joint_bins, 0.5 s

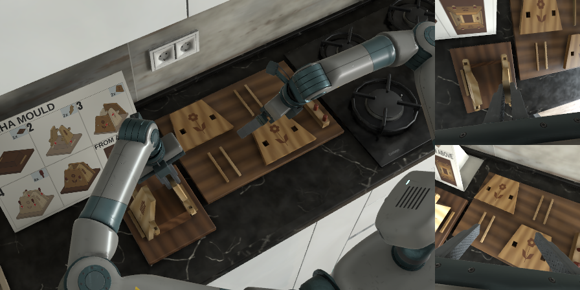R joints 104 27 -85 116 -97 81 -104, 591 -6 155, 39 23 -89, 29 -95 -12, 127. L joints -50 125 61 108 122 -78 -134, 543 287 156, 0 -24 -97, 0 -97 24, 13. Torso joints 640. Base. Camera -123 567 1430, 46 -29 -84, -51 -86 1

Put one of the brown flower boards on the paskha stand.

121 127 113 89 140 149 128 252 129 128 127 128 128 129 128 0 128 128 128 128
